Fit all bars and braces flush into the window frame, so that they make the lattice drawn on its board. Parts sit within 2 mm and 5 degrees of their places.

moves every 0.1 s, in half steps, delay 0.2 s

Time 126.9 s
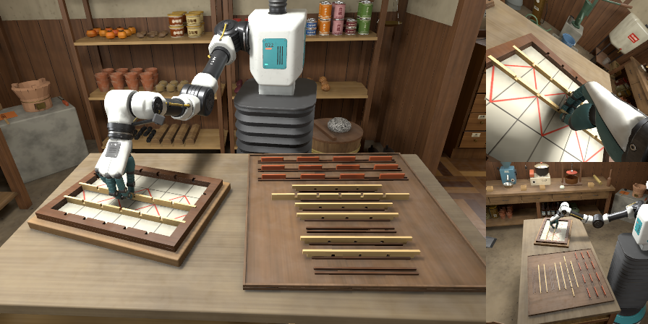C530 R423623431506600508475509404001t515539624i520555624m504554623r491538559l479538555e462593519

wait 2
Rt501493500i499504500m500505500
Rt503495499
Rt503496498i498504500m501505500
Rt501493500i500504500m501505500
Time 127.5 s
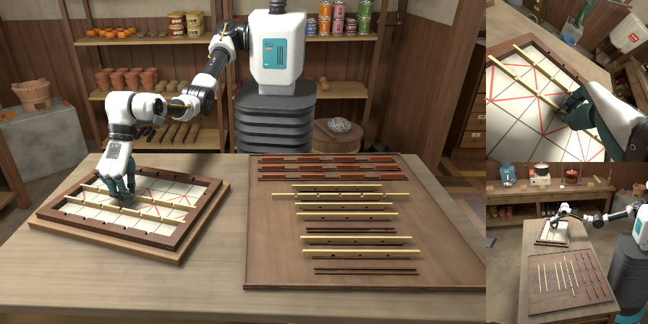C530 R424624431506600508475509404002t515539624i520556624m504555623r491538559l479538555e462593519

R502496502t498495501i501504500m500504501
Rt497497502i502503501
Rt498500501i501501501m499501502
hold
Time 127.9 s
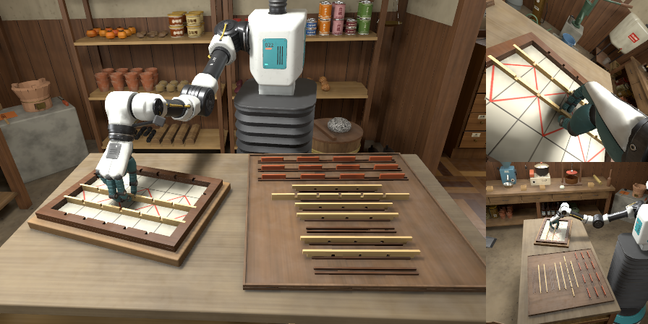C530 R424624431506600508475509404016t517531624i519561624m505562623r491538559l479538555e462593519

hold
Ri501499500
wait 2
R502482502
R506466500
R520452495498506502500
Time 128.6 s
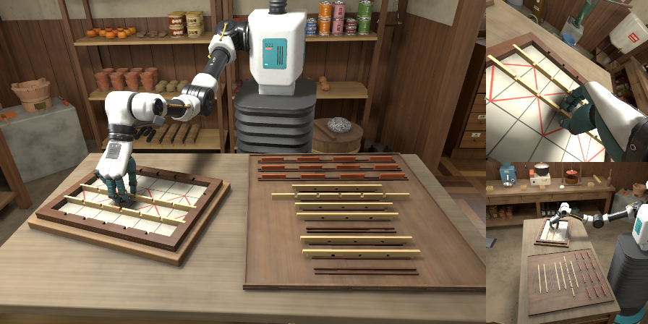C530 R424624431506600508475509404016t515531625i521562625m504563625r491538559l479538555e462593519

R543452486496514504500
R569468478494522506500
R584484472494528508500
R584498472494528508500
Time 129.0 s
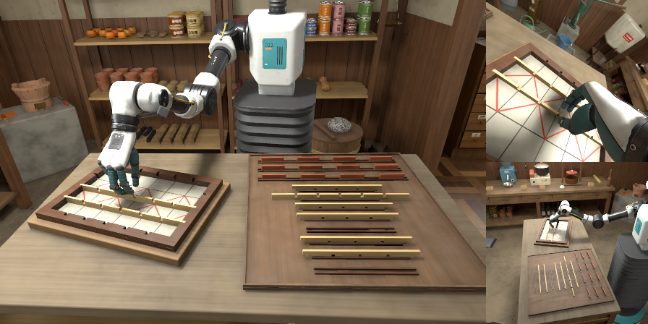C530 R428616429505600506469507405016t515531625i521562625m504563625r491538559l479538555e464592518

R571496476494524506500
R553498483496518504500
R537498490496512504500
R522498495
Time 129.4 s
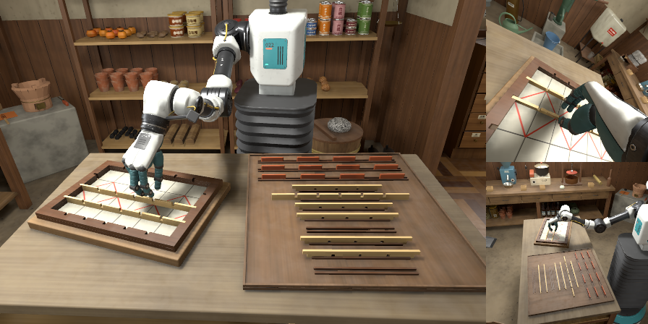C530 R443616424501600501453502412016t515531625i521562625m504563625r491538559l479538555e477594516

hold
hold
hold
hold
